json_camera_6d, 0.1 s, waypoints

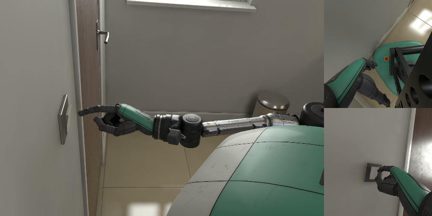R -153 65 766, -85 51 13, -51 -86 -2, 0, tips 33 78 94, 29 110 121, 5 40 64, -9 38 59, -22 38 54. L -47 850 653, 62 64 45, 77 -37 -53, 96, tips 15 13 123, 21 -106 124, 4 -106 125, -13 -107 122, -28 -105 102. Camera 1660, 9 -82 -56
{"right": {"position": [-0.153, 0.065, 0.766], "rotation": [-0.100, 0.087, -0.991, -0.513, -0.858, -0.023], "gripper": 0.000, "thumb": [0.033, 0.078, 0.094], "index": [0.029, 0.110, 0.121], "middle": [0.005, 0.040, 0.064], "ring": [-0.009, 0.038, 0.059], "little": [-0.022, 0.038, 0.054]}, "left": {"position": [-0.047, 0.850, 0.653], "rotation": [0.172, -0.672, 0.720, 0.767, -0.367, -0.526], "gripper": 0.096, "thumb": [0.015, 0.013, 0.123], "index": [0.021, -0.106, 0.124], "middle": [0.004, -0.106, 0.125], "ring": [-0.013, -0.107, 0.122], "little": [-0.028, -0.105, 0.102]}}

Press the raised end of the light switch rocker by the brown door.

{"right": {"position": [-0.171, 0.063, 0.763], "rotation": [-0.105, 0.088, -0.991, -0.511, -0.860, -0.023], "gripper": 0.000, "thumb": [0.033, 0.078, 0.094], "index": [0.029, 0.110, 0.121], "middle": [0.005, 0.040, 0.066], "ring": [-0.009, 0.037, 0.060], "little": [-0.022, 0.038, 0.055]}, "left": {"position": [-0.046, 0.850, 0.653], "rotation": [0.172, -0.672, 0.720, 0.767, -0.367, -0.526], "gripper": 0.096, "thumb": [0.015, 0.013, 0.123], "index": [0.021, -0.106, 0.124], "middle": [0.004, -0.106, 0.125], "ring": [-0.013, -0.107, 0.122], "little": [-0.028, -0.105, 0.102]}}
